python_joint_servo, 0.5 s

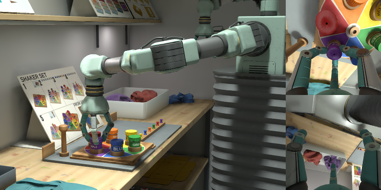R joints -27 133 29 114 -81 84 105, 407 -327 306, 0 0 -100, 0 100 0, 142, tips 0 -82 147, 71 41 147, -71 41 147. L joints 70 73 -81 83 -123 96 -141, 446 536 72, 0 0 -100, -52 -85 0, 34, tips 0 26 146, 17 -15 144, -25 -8 145. Torso joints 396. Base. Camera -368 1642 447, 49 -86 -16, -87 -50 0
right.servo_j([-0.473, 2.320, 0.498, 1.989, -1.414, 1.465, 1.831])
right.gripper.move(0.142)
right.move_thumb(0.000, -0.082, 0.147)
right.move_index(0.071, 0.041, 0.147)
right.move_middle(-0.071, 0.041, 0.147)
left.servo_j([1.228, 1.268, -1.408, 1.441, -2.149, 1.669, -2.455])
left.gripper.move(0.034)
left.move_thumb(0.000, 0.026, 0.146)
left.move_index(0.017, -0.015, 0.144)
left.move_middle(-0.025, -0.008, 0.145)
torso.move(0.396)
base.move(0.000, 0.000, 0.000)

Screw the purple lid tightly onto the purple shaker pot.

right.servo_j([-0.474, 2.322, 0.499, 1.988, -1.413, 1.466, 1.831])
left.servo_j([1.231, 1.267, -1.410, 1.435, -2.146, 1.668, -2.480])
left.gripper.move(0.020)
left.move_thumb(0.000, -0.001, 0.133)
left.move_index(-0.009, 0.004, 0.127)
left.move_middle(0.009, 0.006, 0.126)
